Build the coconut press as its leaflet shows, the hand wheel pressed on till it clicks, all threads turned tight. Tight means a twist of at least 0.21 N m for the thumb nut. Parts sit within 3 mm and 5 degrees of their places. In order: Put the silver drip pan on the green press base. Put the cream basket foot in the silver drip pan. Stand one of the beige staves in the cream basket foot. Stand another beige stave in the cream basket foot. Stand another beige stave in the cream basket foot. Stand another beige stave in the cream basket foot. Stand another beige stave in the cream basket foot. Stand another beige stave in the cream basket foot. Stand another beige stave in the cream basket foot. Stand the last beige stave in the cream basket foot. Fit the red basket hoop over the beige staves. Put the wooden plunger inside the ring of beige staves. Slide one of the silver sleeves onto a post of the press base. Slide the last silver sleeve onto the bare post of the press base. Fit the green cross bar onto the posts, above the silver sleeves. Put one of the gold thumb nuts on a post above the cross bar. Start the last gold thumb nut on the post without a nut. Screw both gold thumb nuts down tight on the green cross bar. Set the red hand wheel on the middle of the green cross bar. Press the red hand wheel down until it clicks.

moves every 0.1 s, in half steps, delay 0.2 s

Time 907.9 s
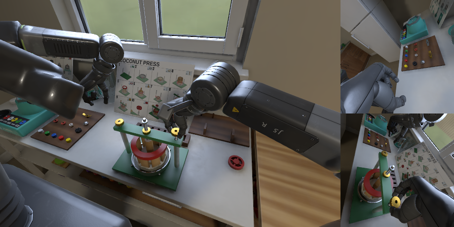C540 R498591332500600500442500582022t515527624i525563625m506564625r490542556l478542551e570553260 L424589371500600500599500515023t515479624i515427626m507456574r490460566l478461559e382526341

R500506498
hold
hold
hold
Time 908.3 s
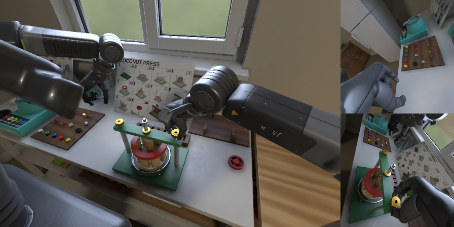C540 R498593331500600500442500582022t515527624i525563625m506564625r490542556l478542551e570554260 L424589371500600500599500515023t515479624i515427626m507456574r490460566l478461559e382526341

hold
R498502498
R498506498
R498510498
R498508500
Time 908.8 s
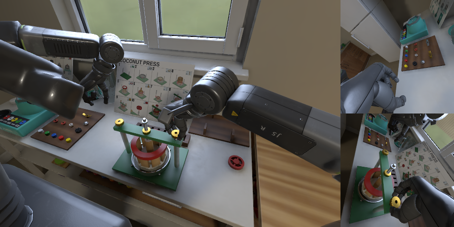C540 R498594331500600500442500582022t515527624i525563625m506564625r490542556l478542551e570554260 L424589371500600500599500515023t515479624i515427626m507456574r490460566l478461559e382526341

hold
hold
hold
Lt500503501i500496501m499500504
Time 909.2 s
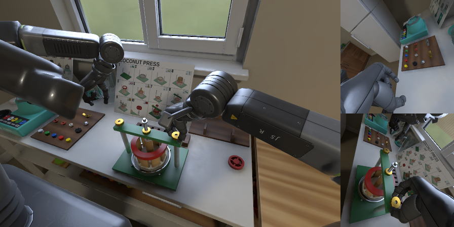C540 R498595332500600500442500582021t515526624i525562625m506564625r490542556l478542551e570555260 L424589371500600500599500515023t515479624i515427626m507456574r490460566l478461559e382526341

Lt499512502i502486502m499497520
Lt500523501i504476501m498476542
Lt500527498i508474498m499453546
Lt500521497i507482497m500442530
Lm502463509
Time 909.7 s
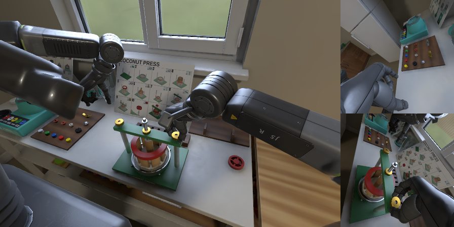C540 R498595332500600500442500582022t515526624i525562625m506564625r490542556l478542551e570555260 L424589371500600500599500515077t515505625i521400626m504425622r490460566l478461559e382526341

Lm502479500
hold
hold
Rt500518495i497491497m501493498r500501500
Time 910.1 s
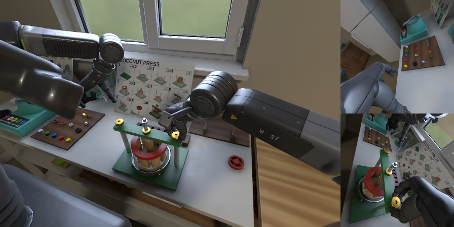C540 R498595332500600500442500582022t515526624i525562625m506564625r490542556l478542551e570555260 L424589371500600500599500515096t515512623i524395624m506395626r490460566l478461559e382526341

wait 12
R500496498t501520494 Lt500491501i500507501m500504499
R500494498500502498500t501521494i498490497m500492497 Lt500486501i500513501m500510499
R500494500500504498500 Lt500485501i500514501m500511500
R500494500502506500500i498489497 Lt500487500i500512500m500513500
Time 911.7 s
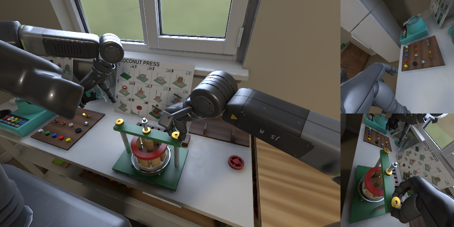C540 R498595331500600500443500582022t515527624i523563625m507564626r490543556l478542551e570555260 L424589371500600500599500515089t515504624i524402625m507398625r490460566l478461559e382526341

R500494498502514500500 Lt500487500i500511500m500513500
R500494500500524500500 Lt500486500i500511500m500512500
R498498498500542500500e488472502 Lt500488500i500511500m500512500
R498500498500562500500 Lt500496500i500506500m500512500
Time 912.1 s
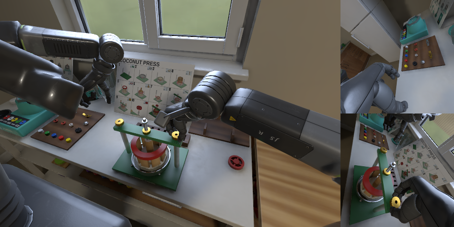C540 R498594332500600500454500589022t515527624i523563626m507564626r490543556l478542551e570553260 L424589371500600500599500515053t515486624i524419626m506416625r490460566l478461559e382525341

R498498498500580498500 Lt500498500i500505500m500505500
R498498498500592498500e455432539 Lt500498500i500504500m500505500
R498498498500604500500 Lt500501500i500501500m500501500
R498496498500616500500m499491496e417418569 Lt501495499i500503499m500504499r500500499
